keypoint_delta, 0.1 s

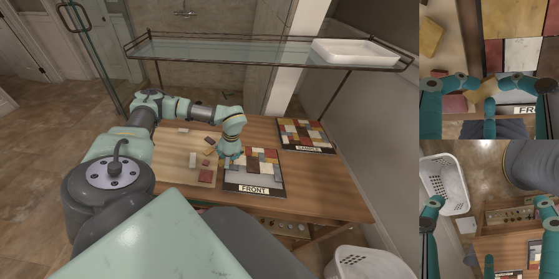R 431 387 -43, 0 100 0, -68 0 73, 142, tips 0 -82 147, 71 41 147, -71 41 147. L 78 566 417, 0 100 0, 95 0 32, 31, tips 0 23 132, 21 -11 133, -20 -10 133. Base. Head 47 46. Camera 622, 0 72 70, 100 0 0

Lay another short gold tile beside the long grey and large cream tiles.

R500500500500501500500500500 L578499471489500490514501514t500498499i493502496m506502497 B500500500
